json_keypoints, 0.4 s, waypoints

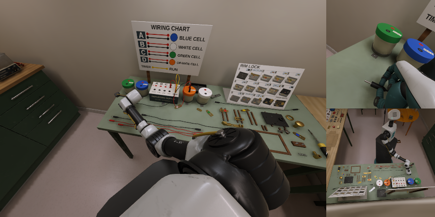R 646 -209 25, 17 22 -96, 81 -59 0, 0, tips 18 35 106, 19 55 108, 6 43 64, -9 41 57, -21 40 52. Base. Head -38 50. Camera 57 -50 657, 50 -39 -77, -61 -79 0
{"arm": {"points": [626.6, -235.2, 140.8, 638.3, -202.8, 25.4, 654.5, -214.5, 25.5], "thumb": [17.9, 35.2, 105.8], "index": [18.5, 55.5, 108.2], "middle": [6.3, 43.4, 64.2], "ring": [-9.4, 40.9, 57.4], "little": [-21.1, 40.2, 52.0]}, "base": [0.0, 0.0, 0.000], "head": [-0.662, 0.871]}

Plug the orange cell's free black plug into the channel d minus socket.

{"arm": {"points": [627.4, -234.8, 156.8, 639.0, -202.3, 41.4, 655.3, -214.1, 41.5], "thumb": [18.9, 43.1, 101.8], "index": [20.5, 46.5, 103.2], "middle": [6.3, 45.2, 62.1], "ring": [-10.4, 41.9, 56.4], "little": [-21.4, 41.9, 51.3]}, "base": [-0.1, -0.1, 0.000]}
